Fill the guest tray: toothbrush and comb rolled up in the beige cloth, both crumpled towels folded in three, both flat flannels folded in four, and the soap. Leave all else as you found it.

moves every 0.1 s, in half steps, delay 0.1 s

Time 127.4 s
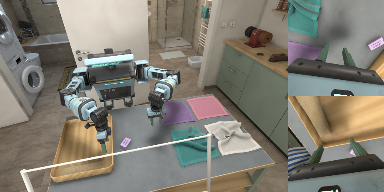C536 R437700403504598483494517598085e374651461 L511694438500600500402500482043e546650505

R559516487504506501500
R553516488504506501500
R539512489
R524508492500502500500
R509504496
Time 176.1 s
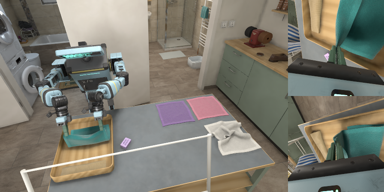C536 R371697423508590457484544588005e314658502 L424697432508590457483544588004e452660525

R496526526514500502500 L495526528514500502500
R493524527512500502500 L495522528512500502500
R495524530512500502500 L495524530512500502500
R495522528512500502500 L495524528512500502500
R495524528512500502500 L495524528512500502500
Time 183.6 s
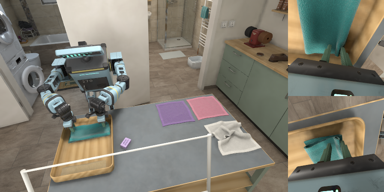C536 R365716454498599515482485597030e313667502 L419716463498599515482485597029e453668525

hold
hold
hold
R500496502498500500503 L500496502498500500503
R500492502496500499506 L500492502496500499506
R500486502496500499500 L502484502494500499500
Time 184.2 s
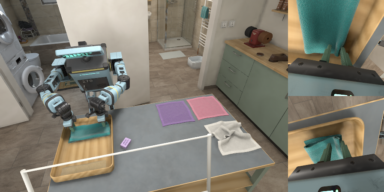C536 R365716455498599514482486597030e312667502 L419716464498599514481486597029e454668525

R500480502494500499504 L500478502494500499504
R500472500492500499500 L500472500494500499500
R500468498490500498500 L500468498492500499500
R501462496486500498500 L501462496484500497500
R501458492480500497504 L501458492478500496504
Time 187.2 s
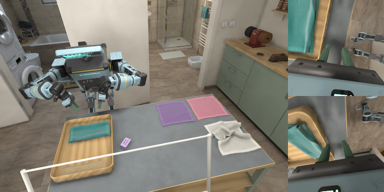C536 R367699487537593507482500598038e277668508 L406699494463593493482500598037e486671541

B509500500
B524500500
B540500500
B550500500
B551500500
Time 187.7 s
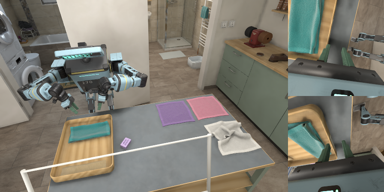C536 R369698479537593506482501598038e278668499 L407698486464593493482500598037e488671532

B545500500
B533500500
B517500500
hold
hold
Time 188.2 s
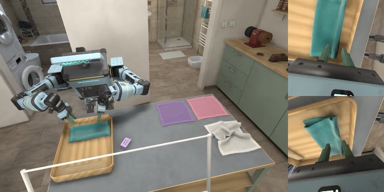C536 R372699457537593507482500598038e282668478 L411699464463593494482499598037e491671511

hold
hold
hold
hold
hold
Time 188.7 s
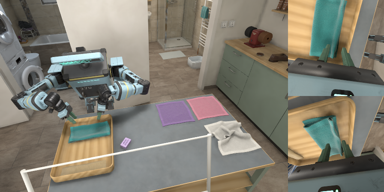C536 R372699458537593507482500598038e282668479 L411699465463593494482500598037e491671512

R498510500 L504510501
R496522497 L506522499
R495532495 L510532500
R495538495 L512538502
R494542497 L514542502
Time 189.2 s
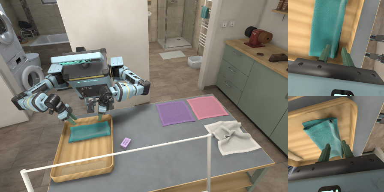C536 R371703457537593507482500598038e281670479 L412703465463593494482500598037e492673513

R494542497 L510542500
R496536497 L506536501
R496530499 L504530501
R498524500 L502526500
R500520500 L500522500
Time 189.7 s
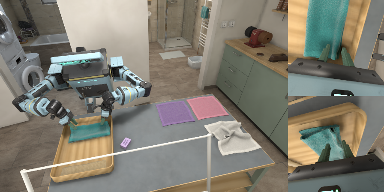C536 R370712457537593507482500598038e279675480 L415712465464593494482500598037e494679515

R500514500 L500514500
R500510500 L500508500
hold
hold
hold
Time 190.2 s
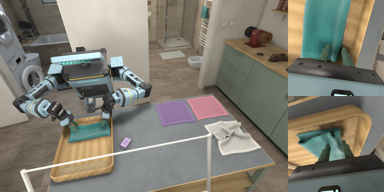C536 R370717457537593507482500598038e279677481 L415717465464593493482500598037e494680516

R500500500500500500494 L500500500500500502494
hold
hold
hold
R500500500500500500494 L500500500500500500494
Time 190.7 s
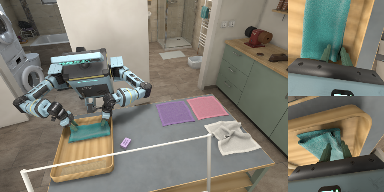C536 R370717457537593507482500598032e279677481 L415717465463593493482500598031e494681516

hold
hold
hold
R500500500500500500494 L500500500500500500494
hold
hold
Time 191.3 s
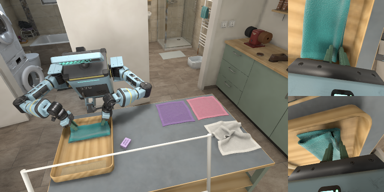C536 R370717457537593507482500598020e279677481 L415717465463593493482500598019e494681516

hold
R500500500500500500494 L500500500500500500495
hold
L500500500500500500497
hold
hold
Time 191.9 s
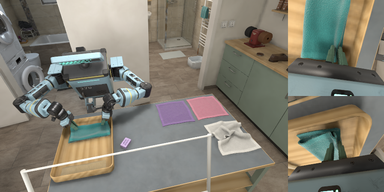C536 R370717457537593507482500598014e279677481 L415717465463593493482500598011e494681516

hold
hold
hold
R500500500500500500493 L500500500500500500494
R500500500500500500493 L500500500500500500494
R500500500500500500494 L500500500500500500495
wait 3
R500500500500500500490 L500500500500500500490
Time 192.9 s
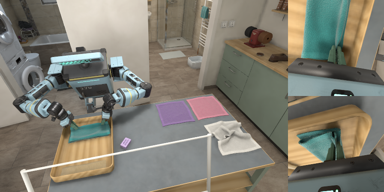C536 R370717457537593507482500598005e279677481 L415717465463593493482500598005e494681516

hold
hold
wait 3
R500496500 L500496500
R500492498 L500492498
R501488496 L501488496
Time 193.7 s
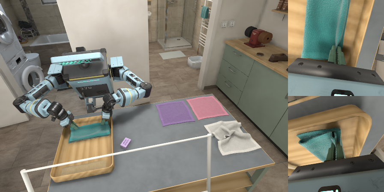C536 R370716457537593507482500598004e279677481 L415716465463593494482499598004e494681516

R501486494 L501486492
R502484490 L502482490
R502482488 L502482488
R502480486 L504482487498500498500
R503480484 L503480484e495482493
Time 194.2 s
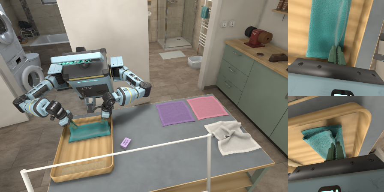C536 R371712455537593507482500598004e280675480 L415712463463593494482499598004e493679515

R503480482 L503480482e495482493
R505480481 L503480480
R505482481 L506482479
R503484480 L505484481
R503488484 L503488484
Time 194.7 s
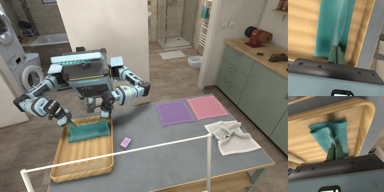C536 R372707450537593507482500598004e283672478 L416707458463593493482500598004e491675512

R504490489 L502490488
L501494494
R500498498
hold
hold
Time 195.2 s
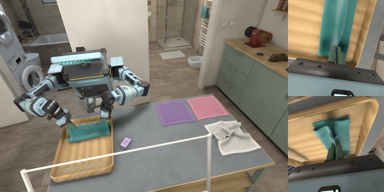C536 R372705447537593507482500598004e285671478 L417705456463593493482500598004e490674511

hold
hold
hold
hold
hold
R501494496 L501494496
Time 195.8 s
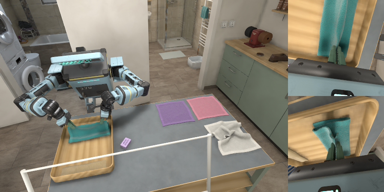C536 R372705447537593507482500598004e285671478 L417705456463593493482500598004e490674511

R501488492498500500500 L502488490498500500500
R502480488 L502480486496500499500
R503474484496500499500 L503474482
R503470480496500499500 L504470478496500499500
R504472476496500499500 L504470478494500499500
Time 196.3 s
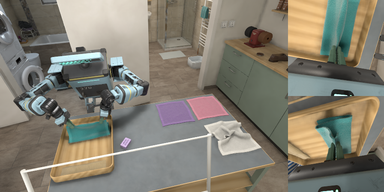C536 R373700444537593505482502598004e286669477 L417700452464593492482502598004e489672510

R504474476496500499500 L504474476
R504476476494500499500 L504476476496500499500
R504478476494500499500 L502478476494500499500
R504482476 L504482474494498499500
R504484474496500499500 L507486473
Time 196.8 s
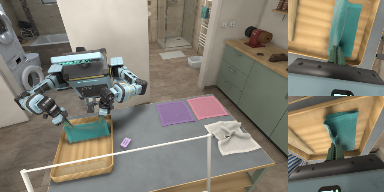C536 R373694438538592502482505598004e290666476 L418694447464593489482505598004e486668508

R505488472494500499500 L505488472496500499500
R505490470 L505490470494500499500
R506490466496502499500 L506490466e484486489
R507492469 L505492468496500499500e484484489
R505494472496500501500 L505494472496500499500
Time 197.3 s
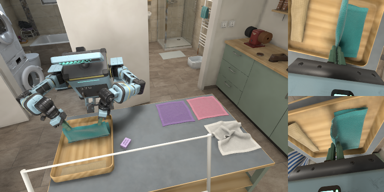C536 R375690430539592499482509598004e295664475 L420690438465592485482508598004e482666505

R503496480 L505496481
R502500490500500500500 L502500490500500500500
R500510498506500501500 L500510500506500501500
R499520504512500502500 L499520504512500502500
R499526508512500502500 L499526506512500502500
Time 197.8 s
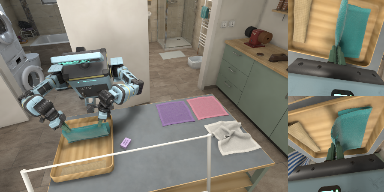C536 R376691427538593501482506598004e299663474 L420691435464593488482506598004e479664504

R498526510512500502500 L499524508512500502500
R498524512514500500500 L498522514513500504500
R498522514514500500500 L497522516513500504500
R497520518514500500500 L497522518513500504500
R494520521514500502500 L495520519513500504500
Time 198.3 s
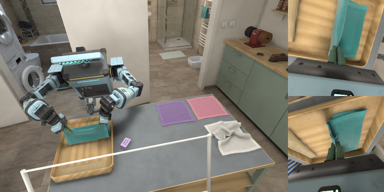C536 R375697430537592513481494598004e300666473 L420697438461592499482494598004e478668503

R494522523516502503500e496510501 L496522524513498504500
R496520526516502501500e491510503 L496520526513498504500
R496518526514500500500e494512501 L496518526513500504500
R494518523514500500500e494512501 L496518524515500505500
R496518524516500501500 L496518524515500505500
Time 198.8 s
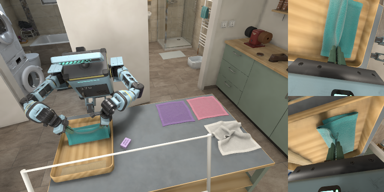C536 R374702435536590523482482597004e299669474 L419702444458590508482483597004e479672504

R496518524518500501500 L496516524517500505500
R496514524520500501500 L496514524519500507500
R496512522520502501500 L496514522519500507500
R496514522520502501500 L496514522519498505500
R496512522520500501500 L494512521519498505500
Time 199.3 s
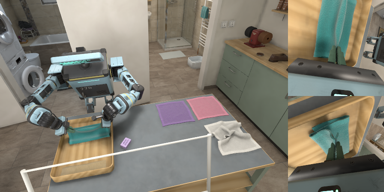C536 R373707442536585539483465592004e299673474 L418707450453585523483465592004e479677504

R496510522520500501500 L494510521519500505500e498506502
R497508520520502501500 L497508520519500507500
R497508520520502501500 L497508518519498505500
R497508518518500501500 L497508518517498505500
R495506515518500501500 L497504518515500505500
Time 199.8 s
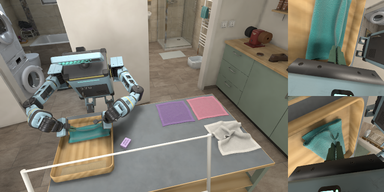C536 R372710448535577553484449585004e300677474 L416710456448577537484449584004e478680504

R496504513516502503500 L498504514515500505500
R498502512512502502500 L498504510511500504500
R499502508508500501500 L499502508508500501500
L499500504506500501500
R500500500502500500500
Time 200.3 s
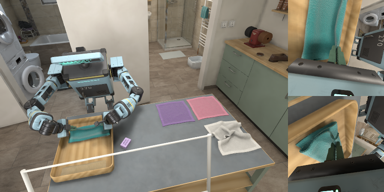C536 R371711451535571561485440579004e301679474 L416711459446572544485440579004e478682504

R500500500
hold
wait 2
R499502506 L499502506
R498504510 L498502512
R498504512 L498502514
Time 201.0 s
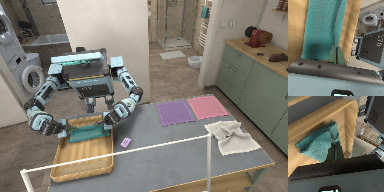C536 R371711451535571561485440579004e300679474 L416711459446571545486440578004e477682504

R498502512 L498502512
R499502508
L500502502
hold
hold
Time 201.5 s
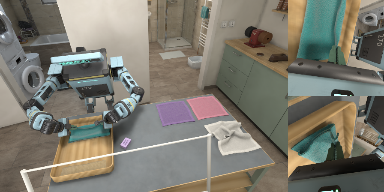C536 R371711453535571561485440579004e298680475 L415711461446571545486440578004e479683505

R500500500500500500510 L500500502500500500510
R500500502500500500506 L500500502500500500506
R498500502500500500508 L500500500500500500507
L500500500
L500500502
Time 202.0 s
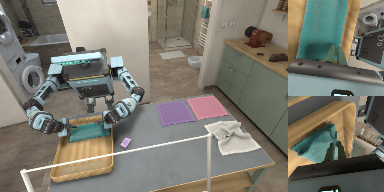C536 R371711454535571561485440579019e298680475 L415711462446571545486440579010e479684506

hold
R500500502500500500510 L500500500500500500510
L500500500
hold
L500500502
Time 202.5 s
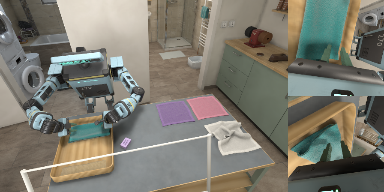C536 R370711454535571561485440579030e298680475 L415711462446571545486440579030e480684506

hold
hold
hold
R502496502496498501497 L500496502496500497497
R505492505489498502492 L499492504491502494492
R509488510483496503500 L499488508485504491500
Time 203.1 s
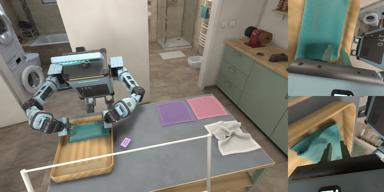C536 R371711454534573559485442580022e297680475 L415711462447573543485442580022e480683506

R510488512479496505494 L496488510480504488493
R516490513475494504500 L496490510478506486500
R520492514471494503494 L498492512476506484495
R524496516471494505500 L498498512476504484500e519478509
R528500517471496505497 L496502510476504486497
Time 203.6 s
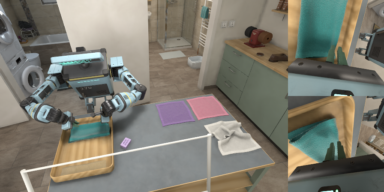C536 R375709458528586543483461590010e295676475 L415708465459586530483461590010e484679507

R530504515473498504500 L496504510476504488500
R530506513477498502500 L497506508478502488500
R526506513482498501500 L497506506483502491500
R521506510486498502500 L497506506489502494500
R510504504
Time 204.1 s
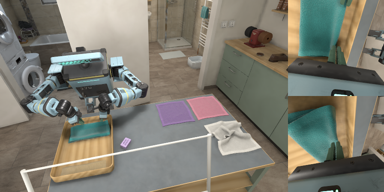C536 R382710461525594523482481596005e297673474 L414710467469594513482481596005e487676509

L500500500498500500505
L500500498500500500505
L500500500
L500500500500500500497
hold
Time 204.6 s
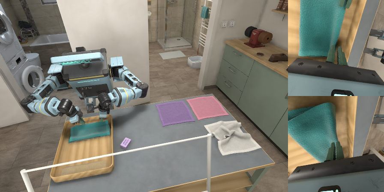C536 R383710462524595522482483597005e298672474 L414710467470595512482482597003e488676509

L500500500
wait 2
R500502500 L500502500
R500506500 L500508500
R500510500 L500512500
R500512500 L500512500
R500512500 L500512500
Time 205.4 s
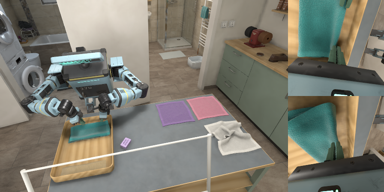C536 R383712462524595522482482597005e298673474 L414712467470595511482483597003e488677510

R500512500 L500512500
R500510498 L500512498
R500510498 L500510498
R500510500500500500497 L500510500
R500508500 L500508500
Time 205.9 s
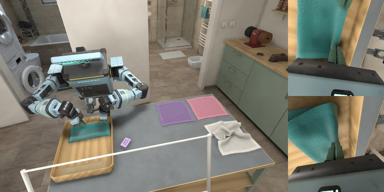C536 R383715461524595522482482597003e298675474 L414715467470595511482483597003e488678510

R500504500500500500506
L500502500
hold
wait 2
R499500506 L499500506
R498502512 L498502512
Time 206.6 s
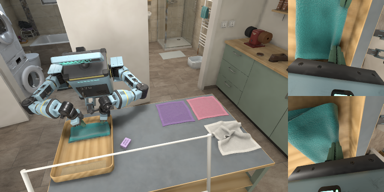C536 R383715461524595522482482597002e298675474 L414716467470595511482483597003e488679510

R498502514 L498502514
R498504514 L498502514
R498504512 L498504512
R498504512e494494501 L498504512
R498504514 L498506514
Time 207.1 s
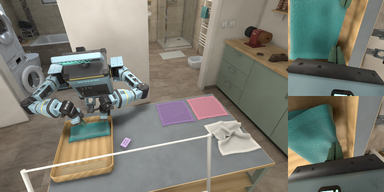C536 R382716465524595522482482597002e296676475 L413716471470595511482483597003e489680511

R498506512 L498506512
L499504508
R500502502
hold
hold
hold
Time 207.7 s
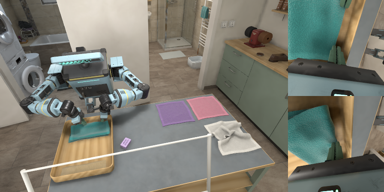C536 R382717467524595522482482597002e295675475 L413717473470595511482483597003e490680512

R498488502500500500506 L500488502500500500505
R495474503500500500512 L501474504500500500510e502480498
R487460502498500502500 L505460505498500498500
R478454498497500504507 L511452504498500498508
R467454492495500503500 L516452503497500495500
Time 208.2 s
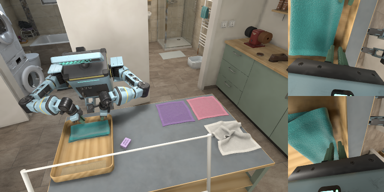C536 R380711467523595521482483597020e294673475 L413711474471595511482483597020e490677512

R457460489495498503504 L520460501497502495504
R457470489 L518470501499502496500
R467480492498500502500 L516482501498500498500
R482490497 L510492500
hold
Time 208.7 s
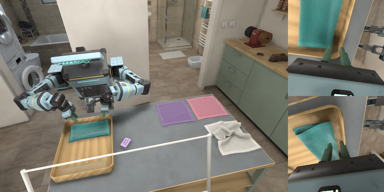C536 R370702465521596518482486597025e287668477 L418702474473596509482486597025e492672513

R500500500
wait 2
B500501500
B500502500
B500504500
B500506500
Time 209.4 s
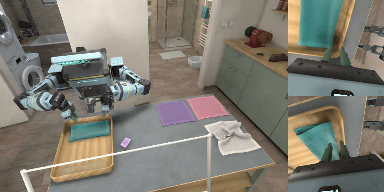C536 R370702465521596518482486597025e287667477 L418702474474596509482486597025e493672513

B500507500
B500508500
B500510500
B500512500
B501514500
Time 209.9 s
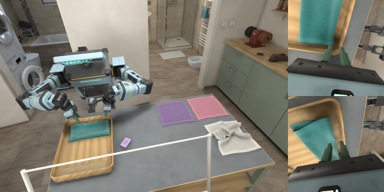C536 R374702466521596518482486597025e291667478 L422702475474596509482486597025e497672514

B501515501
B500516501
B500518500
B501520500
B501521500
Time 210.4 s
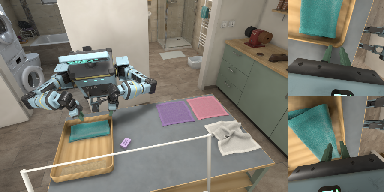C536 R383702467521596518482486597025e300667479 L431702476474596509482486597025e505672515

B501522500
B501523500
R500500500 B500524501
B500526501
B501527500
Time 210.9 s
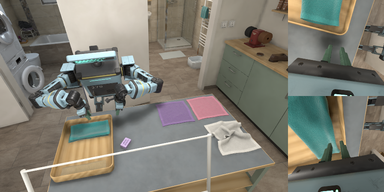C536 R395702469521596518482486597025e312667480 L443702478473596509482486597025e518672517

B501528500
B501530501
B501531501
B501531500
B501532500
